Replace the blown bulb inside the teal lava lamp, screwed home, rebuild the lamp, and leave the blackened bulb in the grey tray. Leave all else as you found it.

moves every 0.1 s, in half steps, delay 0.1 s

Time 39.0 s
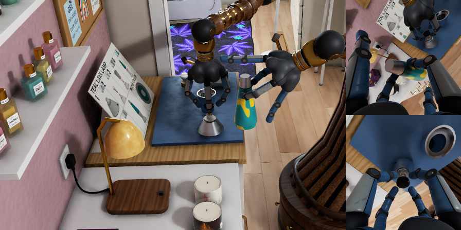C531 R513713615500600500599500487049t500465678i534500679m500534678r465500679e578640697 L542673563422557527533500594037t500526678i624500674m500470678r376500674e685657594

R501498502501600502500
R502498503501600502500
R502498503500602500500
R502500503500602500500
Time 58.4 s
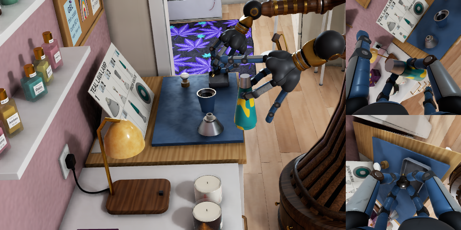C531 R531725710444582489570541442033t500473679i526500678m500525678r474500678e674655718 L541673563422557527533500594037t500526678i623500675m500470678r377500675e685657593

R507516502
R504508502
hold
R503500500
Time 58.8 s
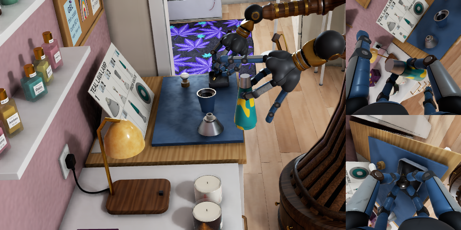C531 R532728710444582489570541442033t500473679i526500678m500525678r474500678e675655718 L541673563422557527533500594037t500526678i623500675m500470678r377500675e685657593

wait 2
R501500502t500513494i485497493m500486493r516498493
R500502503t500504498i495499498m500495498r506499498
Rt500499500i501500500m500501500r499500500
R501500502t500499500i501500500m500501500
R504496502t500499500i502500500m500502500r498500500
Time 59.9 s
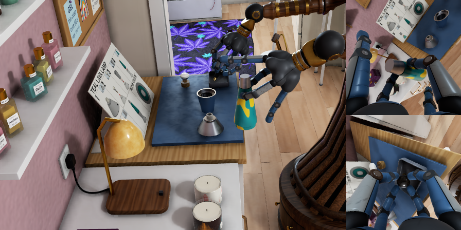C531 R533726710444582489570541442044t500467679i532500678m500531678r469499678e676655718 L541673563422557527533500594037t500526678i623500675m500470678r377500675e685657593

R510480503t500494500i507500501
R512470503m500503501
R514462505500500497500
R494464502502498493500
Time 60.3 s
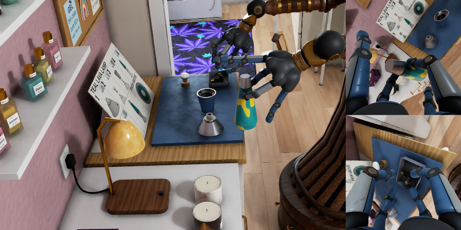C531 R535722711444582489570541442060t500460679i540500679m500540679r460499679e678654718 L541673563422557527533500594037t500526678i623500675m500470678r377500675e685657593

R469472498505498486500e440520497
R442482495506496478500
R422490495507494472500
R415494493508494470500
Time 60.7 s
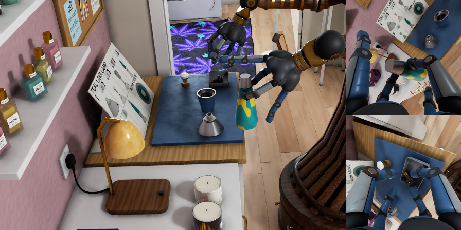C531 R527716710454589491576534445061t500459679i540500679m500540679r459499679e659659719 L542673563422557527533500594037t500526678i623500675m500470678r377500675e685657593

R415492493508494470500
R415490493508494470500
R416490494508492470500
R418492493507492472500
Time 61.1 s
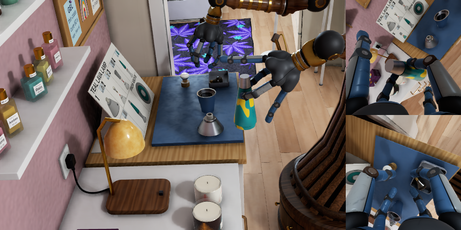C531 R508715708476597495585519450061t500459679i540500679m500540679r459499679e624660721 L541673563422557527533500594037t500526678i623500675m500470678r377500675e685657593

R422492492505494474500
R436502495505494476500
R452512496503496480500
R474520499503498488500
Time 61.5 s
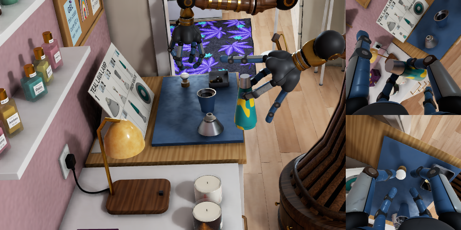C531 R493716707496600499589503455061t500459679i540500679m500540679r459499679e597653721 L541673563422557527533500594037t500526678i623500675m500470678r377500675e685657593

R494518502501498494500
R504512502
hold
hold
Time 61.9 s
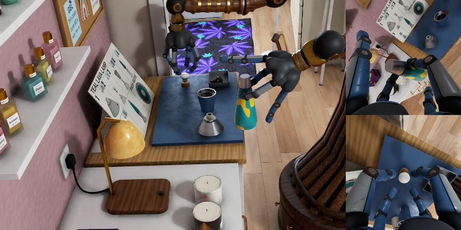C531 R491719707501600500590499456061t500459679i540500679m500540679r459499679e595652721 L542673563422557527533500594037t500526678i623500675m500470678r377500675e685657593

hold
hold
R504516499t500505500i495500500m500494499r505501500
R508534497
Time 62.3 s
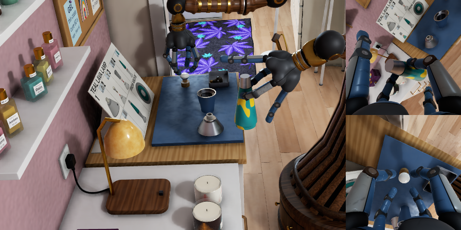C531 R491719707500600500590500456061t500460679i540500679m500540679r459499679e595652720 L541673563422557527533500594037t500526678i623500675m500470678r377500675e685657593

R508536497t500505500i495500500m500494500r505500500
R506530501501500502500t500505500i495500500m500496500r505500500
R501516502t500504500i495500500m500496500r505500500
R501504502t500505500i495500500m500495500r505500500
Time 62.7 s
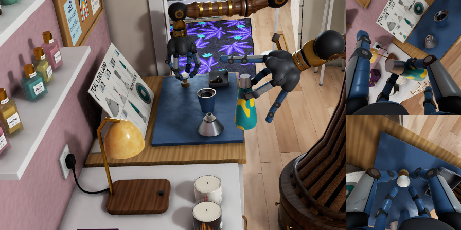C531 R492726706500600500590500456049t500466679i535500679m500534679r465500679e596652720 L541673563422557527533500594037t500526678i623500675m500470678r377500675e685657593

Rt500505500i495500500m500495500r505500500
Rt500505500i495500500m500495500r505500500
Rt500505500i495500500m500495500r505500500
Rt500499500i494500500m500499500r505500500
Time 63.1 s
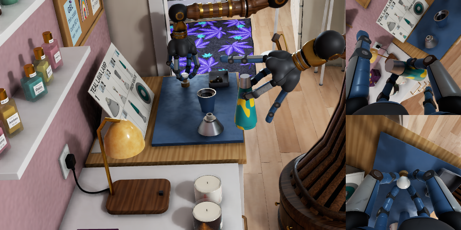C531 R492727706500600500590500456037t500472679i528500679m500529679r471500679e596652720 L541673563422557527533500594037t500526678i623500675m500470678r377500675e685657593

Rt500501499i498500499m500498499r502500499
Rt500505497i493500496m501492496r507500496
Rt500510496i487500493m501487494r513500493 Lt499477487m503534479
Rt500511495i484501492m500484492r515500492
hold
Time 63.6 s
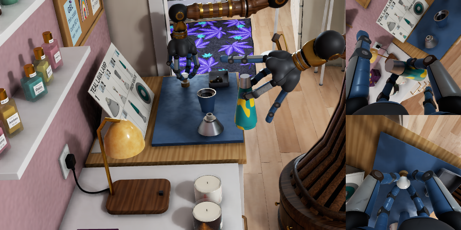C531 R492727706500600500590500456034t500474678i527499679m500527679r473500678e596652720 L541673563422557527533500594037t500526678i623500675m500470678r377500675e685657593

Rt500509496
Rr514500494
hold
hold
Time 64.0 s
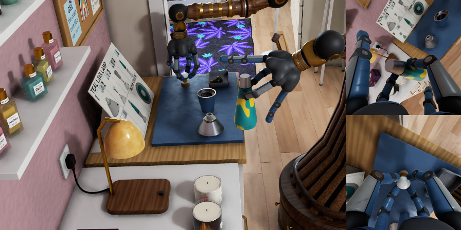C531 R492727706500600500590500456034t500474678i527500679m500527678r473500678e596652720 L541673563422557527533500594037t500526678i623500675m500470678r377500675e685657593

R501492502
R501484502
R503472500
R503464498
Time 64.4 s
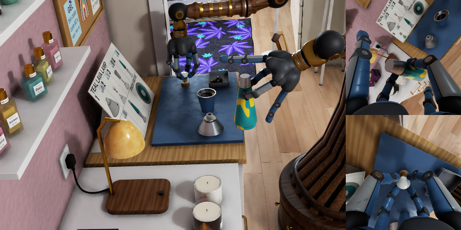C531 R492726706500600500590500456034t500474678i526500679m499527678r473500679e596652720 L541673563422557527533500594037t500526678i623500675m500470678r377500675e685657593

R507456482500496500500
R512450462500490500500
R515448439499484498500
R518448423499480498500
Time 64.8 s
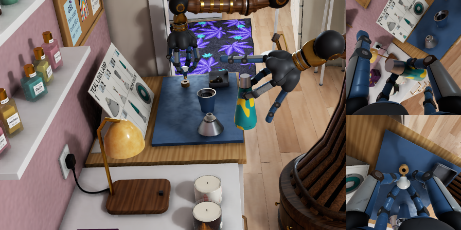C531 R494715700499600500592501461034t500474678i526500679m499527678r473500679e596653719 L541673563422557527533500594037t500526678i623500675m500470678r377500675e685657593

R520450416502480499500
R522454415502480499500
R522458415499480498500
R522466412499480498500
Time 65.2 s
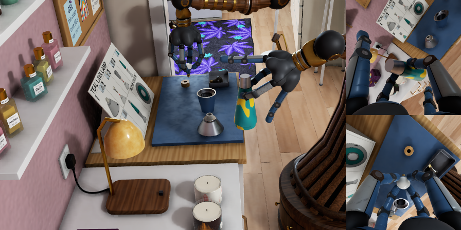C531 R497706684499600501596501473034t500474678i526500679m499527678r473500679e596652715 L541673563422557527533500594037t500526678i623500675m500470678r377500675e685657593

R524474411499480498500
R523482409497480500500
R524490408497480500500
R525496405499478498500
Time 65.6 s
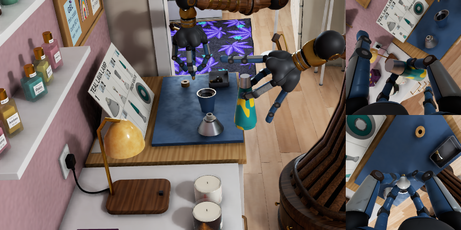C531 R502700661500600500600500491034t500474678i526500679m499527678r473500679e592650709 L541673563422557527533500594037t500526678i623500675m500470678r377500675e685657593

R523496403500478500500
R525498405498480501500
R525498405497480500500
R523498409497480500500
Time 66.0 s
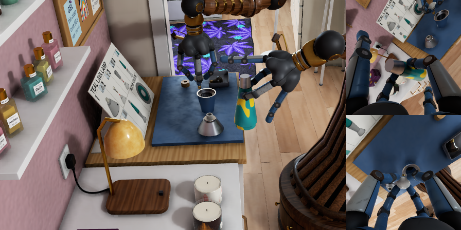C531 R508700639500600501600500507034t500474678i526500679m499527678r473500679e588647701 L541673563422557527533500594037t500526678i623500675m500470678r377500675e685657593

R521504420498480501500t500510495i486500493m501485493r514501493
R519512431498480501500
R514518448497480500500
R512524462497480500500
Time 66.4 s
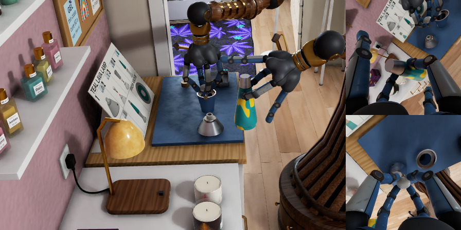C531 R511701623500600501598500520034t500474678i527500679m500527678r473500678e585644695 L541673563422557527533500594037t500526678i623500675m500470678r377500675e685657593

R507522472498482501500
R507520480498486501500 Lm501534479
R508514487498490501500
R505506494498494501500
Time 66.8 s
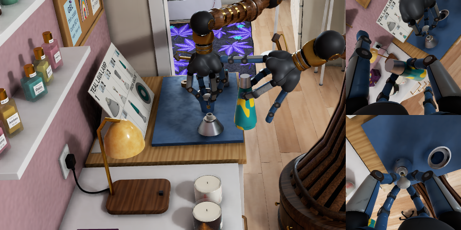C531 R513707615500600501594499534034t500474678i527500679m500527678r473500678e583642692 L541673563422557527533500594037t500526678i623500675m500470678r377500675e685657593

R502500499
hold
hold
hold
hold
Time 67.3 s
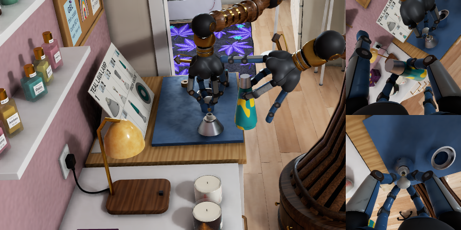C531 R513708614500600500593500536034t500474678i527500679m500527678r473500678e583642692 L541673563422557527533500594037t500526678i623500675m500470678r377500675e685657593

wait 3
R502496503
Ri486501493r513501494
R502498503
hold
hold
R501502502
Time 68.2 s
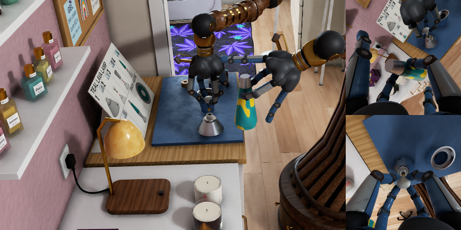C531 R513708614500600500593500536034t500474678i527500679m500527678r473500678e583642692 L541673563422557527533500594037t500526678i623500675m500470678r377500675e685657593

R501506502
R501510502
R500512503
R500512503
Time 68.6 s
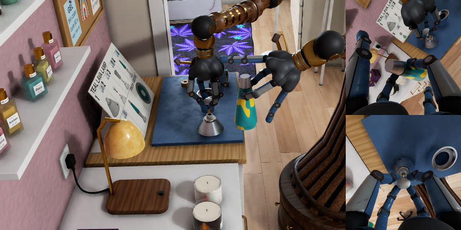C531 R513710614500600500593500536034t500474678i527500679m500527678r473500678e583642692 L541673563422557527533500594037t500526678i623500675m500470678r377500675e685657593

R502512503
R504510502
R504510502
R502506503
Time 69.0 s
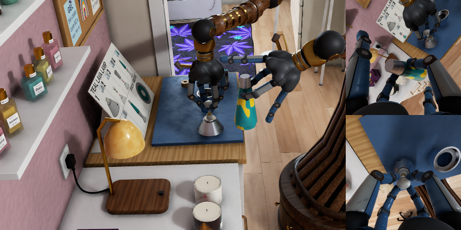C531 R513713614500600500593500536034t500474678i526500679m500527679r473501678e584642691 L541673563422557527533500594037t500526678i623500675m500470678r377500675e685657593

R502506503i487502494m500484492
hold
hold
R502508503
R502508503500504500500
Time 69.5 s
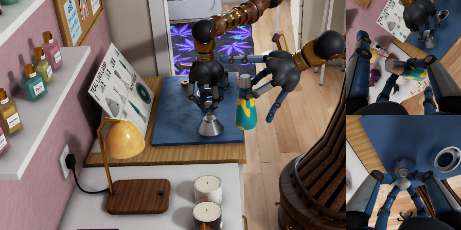C531 R513713614500600500593500536033t500475678i526500679m500528678r473501678e583642691 L542673563422557527533500594037t500526678i623500675m500470678r377500675e685657593

R502510503500524500500
R502510503500548500500
R502510503500572500500
R502510503500590500500
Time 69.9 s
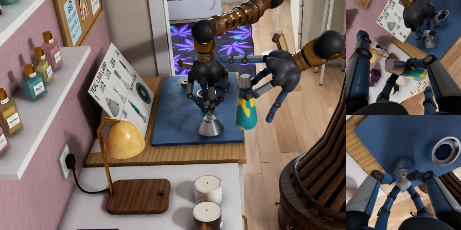C531 R513713614500600500600500503033t500475677i527500679m500528678r474501678e585642690 L542673563422557527533500594037t500526678i623500675m500470678r377500675e685657593

R505510504500598500500
R505510504500600500500e519504481
R504510502500600500500e519504481
R504510502500598500500e515502484
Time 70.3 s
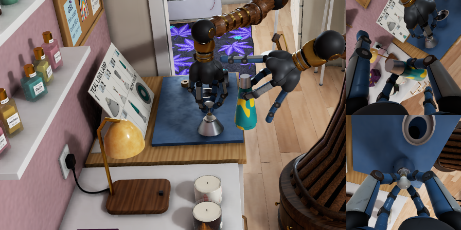C531 R513713614500600500575500434033t500475678i527500679m500528678r474501678e588643687 L542673563422557527533500594037t500526678i623500675m500470678r377500675e685657593

R504508502500598500500
R504510502500600500500
R504510502500600500500
R504508502500598500500
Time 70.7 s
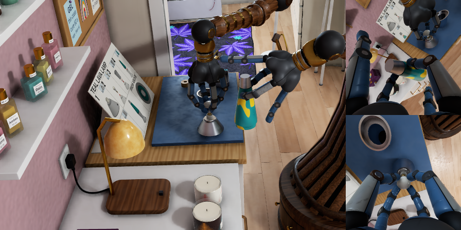C531 R513713614500600500509500400033t500475678i527500679m500527678r474501678e591643684 L542673563422557527533500594037t500526678i623500675m500470678r377500675e685657593

R504510502500598500500m498484493r512499495
R503510500500598500500
R503508500500598500500
R503508500500600500500
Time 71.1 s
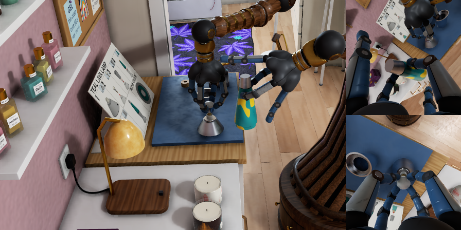C531 R513713614500600500439500420033t500474678i526500678m499527678r473500678e593643681 L542673563422557527533500594037t500526678i623500675m500470678r377500675e685657593

R503510500500600500500
R501510502500598500500
R501508502500598500500
R501508502501600502500m501484493r512502495
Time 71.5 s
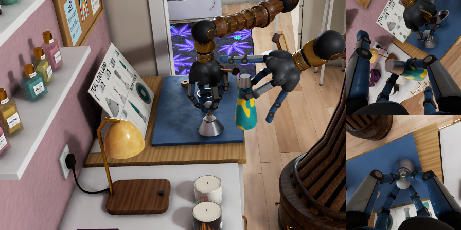C531 R513713614501600500401500483033t500474678i526500678m499527678r473500678e595643678 L542673563422557527533500594037t500526678i623500675m500470678r377500675e685657593

R501510502501600502500
R501510502498598501500
R501510502498598501500
R501510502500598500500
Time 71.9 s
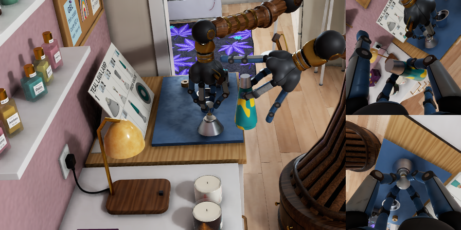C531 R513713614500600500417500555033t500474678i526500678m499527678r473500678e598643675 L542673563422557527533500594037t500526678i623500675m500470678r377500675e685657593

R501508502500600500500e513494478
R502510503500600500500
R502510503501598502500
R501508504501598502500
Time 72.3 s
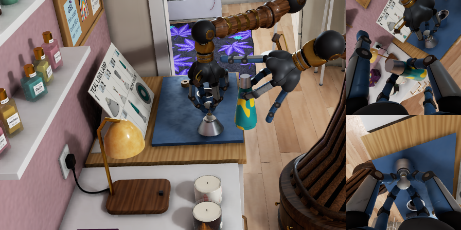C531 R513713614500600500477500597033t500474678i526500678m499527678r473501678e600641671 L542673563422557527533500594037t500526678i623500675m500470678r377500675e685657593

R501508504500598500500
R501510504500586500500
R502510503501568502500
R502508503501544502500
